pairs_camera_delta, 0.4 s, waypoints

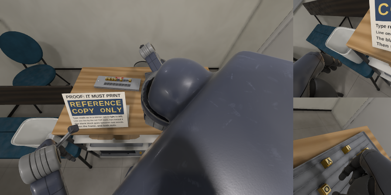R 90 -169 815, -2 59 81, 86 -41 32, 13, tips 15 27 125, 15 66 125, 7 44 74, -10 40 66, -22 40 59. L -353 230 502, 0 59 81, 88 38 -28, 96, tips 15 12 123, 21 -106 124, 4 -106 125, -13 -107 122, -28 -104 102. Base. Head -62 54. Camera 639, 0 -59 -81

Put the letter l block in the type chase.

R: position x=+92 y=+2 z=+7 rotation rx=-0.2 ry=+9.3 rz=+11.4 grip=-1 thumb thumb_x=+0 thumb_y=+0 thumb_z=+0 index index_x=+0 index_y=+0 index_z=+0 middle middle_x=+0 middle_y=-1 middle_z=+0 ring ring_x=+0 ring_y=+0 ring_z=+0 little little_x=+0 little_y=-1 little_z=+0 | L: position x=-1 y=+0 z=+0 rotation rx=+0.1 ry=+0.0 rz=+0.0 | base forward=+0 left=+0 turn_left=+0.0 | head pan=+0.1 tilt=+0.0
